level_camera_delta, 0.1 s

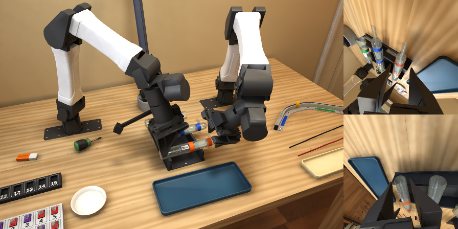R -37 559 587, 30 94 -16, -33 26 91, 44. L 126 545 625, -59 79 18, 32 43 -85, 48. Camera 617, -1 59 81, 100 1 0

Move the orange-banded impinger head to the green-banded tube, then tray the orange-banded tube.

R502509497 L495515507502499501496
